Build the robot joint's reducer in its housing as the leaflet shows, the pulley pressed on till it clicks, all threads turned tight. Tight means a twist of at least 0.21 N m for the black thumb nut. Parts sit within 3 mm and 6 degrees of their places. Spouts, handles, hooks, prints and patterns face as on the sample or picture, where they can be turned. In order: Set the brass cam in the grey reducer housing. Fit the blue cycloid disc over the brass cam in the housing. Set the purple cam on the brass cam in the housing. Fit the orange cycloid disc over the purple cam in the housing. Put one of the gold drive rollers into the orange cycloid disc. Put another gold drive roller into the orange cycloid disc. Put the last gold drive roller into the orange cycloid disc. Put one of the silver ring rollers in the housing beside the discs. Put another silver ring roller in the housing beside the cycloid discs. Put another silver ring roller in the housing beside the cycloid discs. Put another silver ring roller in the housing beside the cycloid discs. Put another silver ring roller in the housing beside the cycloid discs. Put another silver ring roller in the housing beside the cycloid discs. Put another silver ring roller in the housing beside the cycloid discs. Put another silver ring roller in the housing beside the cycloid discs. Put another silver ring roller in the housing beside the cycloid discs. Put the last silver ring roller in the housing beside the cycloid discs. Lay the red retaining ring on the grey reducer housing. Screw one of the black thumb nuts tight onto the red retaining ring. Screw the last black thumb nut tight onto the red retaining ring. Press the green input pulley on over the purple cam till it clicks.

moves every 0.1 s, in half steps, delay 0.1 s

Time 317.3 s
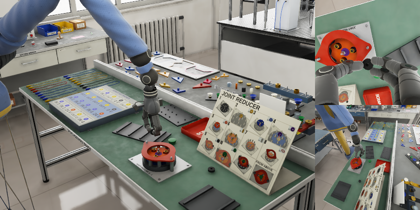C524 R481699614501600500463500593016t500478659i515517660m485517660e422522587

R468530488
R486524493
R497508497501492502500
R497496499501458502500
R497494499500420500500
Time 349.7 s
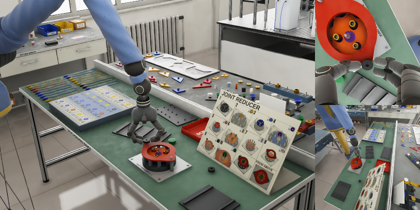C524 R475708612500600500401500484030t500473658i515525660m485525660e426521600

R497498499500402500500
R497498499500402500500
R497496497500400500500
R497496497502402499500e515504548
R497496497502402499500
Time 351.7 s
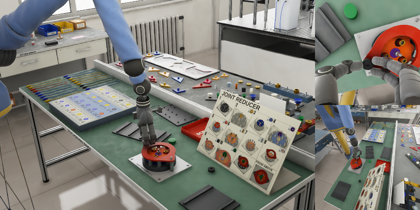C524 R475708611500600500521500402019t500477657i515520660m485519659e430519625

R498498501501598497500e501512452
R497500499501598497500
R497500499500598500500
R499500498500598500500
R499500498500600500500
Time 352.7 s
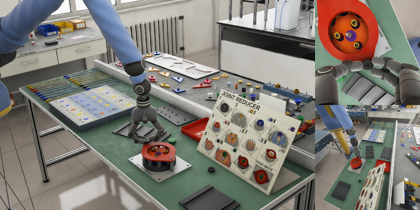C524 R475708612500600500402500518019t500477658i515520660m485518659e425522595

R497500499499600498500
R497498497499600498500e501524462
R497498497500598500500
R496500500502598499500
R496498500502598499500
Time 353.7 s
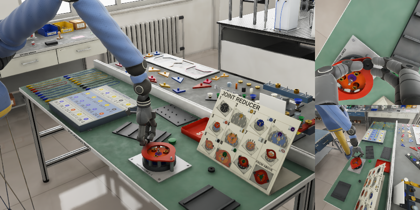C524 R475708611500600500547501588019t500477658i515520660m485519660e421531573

R496498500502600499500
R496500500502598499500
R496500500500598500500
R496500502500600500500
R496500502500582500500t500503499i500496499m500497499
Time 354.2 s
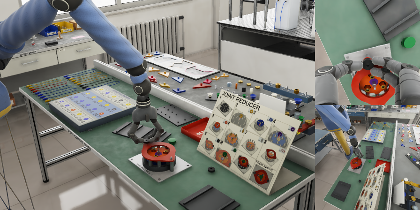C524 R475708611500600500597500523019t500478658i515520660m485519660e419536565

R496500502500542500500t500501500i500499500m500499500
Rt500498500i500501500m500501500
Rt500497500i500503500m500503500
Rt500496500i500504500m500504500
hold
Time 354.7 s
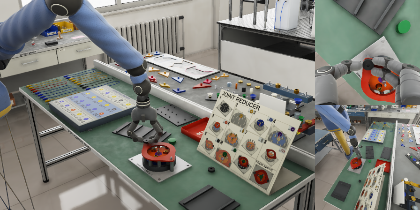C524 R475708611499600500600501495025t500475658i515522660m485522660e419540562

Rt500499500
Ri500502500m500502500
Rt500500501m500502500
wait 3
R498496501500458500500
R500496500500416500500
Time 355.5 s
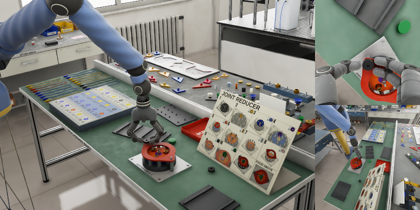C524 R475708611499600500600500508029t500473659i515525660m485525660e419539563

R498496501500402500500
R498496501500402500500
R498496501500402500500
R497498499500400500500
R498498501500402500500
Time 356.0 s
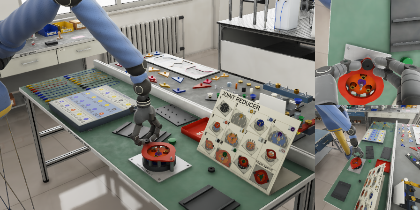C524 R475708611499600500552500585029t500473659i515525660m485525660e421532572

R500498500499404498500e517486543
R500496500499402498500
R497496499500400500500
R498498501500402500500
R498498501500402500500
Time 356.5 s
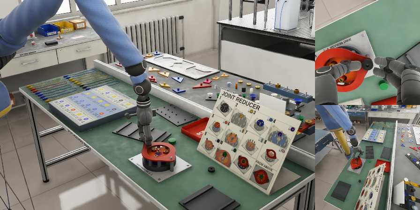C524 R475708611500600500471500596029t500473659i515525660m485525660e423527581

R497496499500402500500
R497496499500402500500
R496498502500404500500
R496498502500400500500
R497498499500402500500
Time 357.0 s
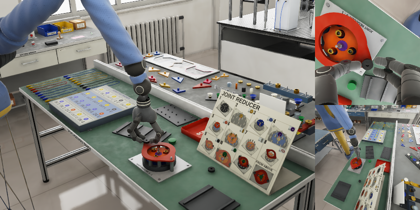C524 R475709612500600500403500526029t500473659i515525660m485525660e425522594

R497496499499400498500t500506500i500495500m500495500e515498550
R497496499499402498500
R497496499500416500500t500500499i500495500m500495500
Rt500498500i500494500m500495500
R497498497500508500500i500499500m500495500
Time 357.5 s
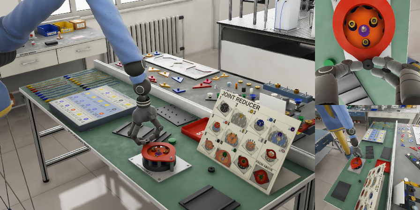C524 R475708612500600500412500453022t500476659i515521661m485520660e427520604

R497498497502554499500i500500499m500495500
R499498498502586499500t500505498i500496498m500497499
R500498500500596500500t500512494i500491496m500494496
R500496500500598500500t500517490i500486493m500489493
R497496499500598500500t500517491i500486493m500488493e501520462
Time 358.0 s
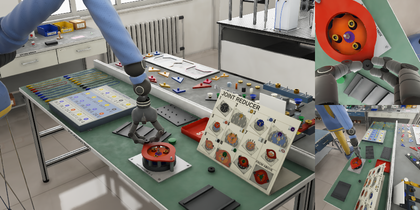C524 R475709612500600500403500523018t500477658i515518660m485516660e425522594

R497496499500598500500t500517491i500484493m500487493
R496496500500598500500m500487493
R496496500500598500500
R496496500500600500500t500517491
R496496500502600499500
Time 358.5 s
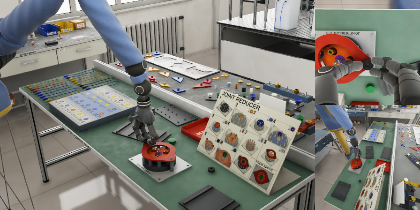C524 R475709611500600499452501588017t500478658i515518660m485516660e424526585

R496496500502598499500
R496496500502596499500
R496496500502598499500
R496496500500598500500e500526471
R496496502500576500500
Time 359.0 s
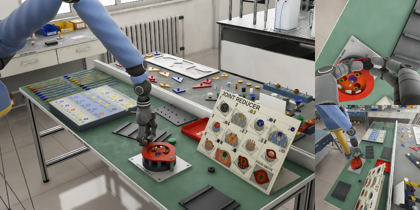C524 R475709611499600500551501586016t500478658i515518660m485516660e421532573

R496496502500536500500
hold
hold
R496496502501524497500
R496496502501548497500
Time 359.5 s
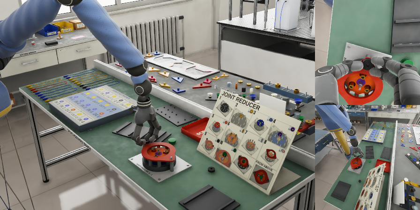C524 R475709611499600500570501571016t500478658i515518660m485516660e421533570

R496496502502556499500
R496496502500554500500
R496496502500534500500
R496496502499512498500
hold
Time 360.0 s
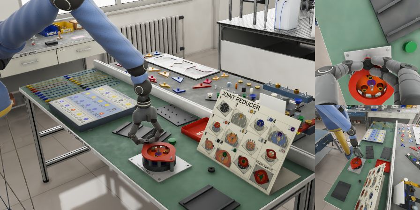C524 R475709611499600500591501541016t500478658i515518660m485516660e420536567

hold
R496496502502524499500
R496496502502548499500
R496496502500558500500
R496496502499554498500
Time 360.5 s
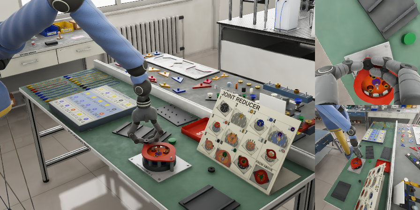C524 R475709611499600500599501513016t500478658i515518660m485516660e419538564

R499496503499534498500
hold
hold
R499496503501510497500
R499496503501520497500
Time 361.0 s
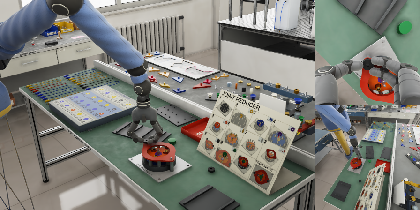C524 R475709611499600500600501497016t500478658i515518660m485516660e419539562

R498496501500514500500
R498496501500504500500
Rt500516492i500484491m500486492
hold
Rt500512494i500487494m500489494
Rt500504498i500495498m500496498
Rt500499500i500501500m500501500
Rt500498500i500502500m500502500
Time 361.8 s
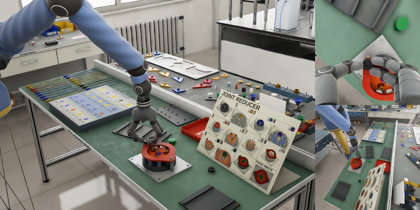C524 R475708611499600501599501488018t500477658i515519660m485516660e419540561

Rt500497500i500503500m500503500
Rt500496500i500503500m500504500
Rt500496500i500506500m500508500
R498498501t500499500m500508499
Ri500502499m500504499
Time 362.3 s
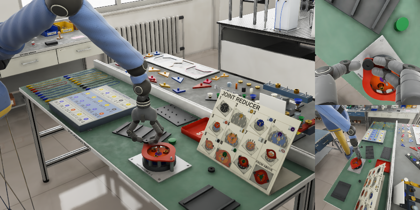C524 R475708612499600500599501488031t500472658i515525661m485525660e419540561

hold
Rm500499500
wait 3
R498496501500460500500
R498496501500418500500
R497496499499404498500
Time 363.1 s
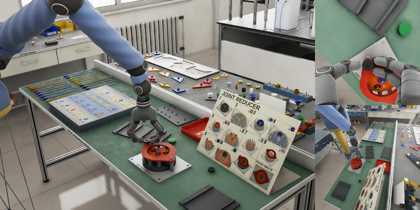C524 R475708611499600500598501518030t500473658i515525660m485525660e419538564

R498496501499404498500
R498498501498402501500
R498498501498402501500
R500498500500404500500
R498496501500404500500
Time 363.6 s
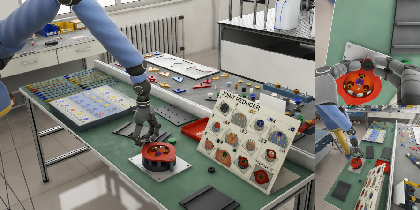C524 R475708611500600499553501585030t500473658i515525660m485525660e421533571

R498496501500402500500
R498498501500402500500e515488544
R497498499500400500500
R497496499500398500500
R498496501500398500500t500505500i500495500m500495500
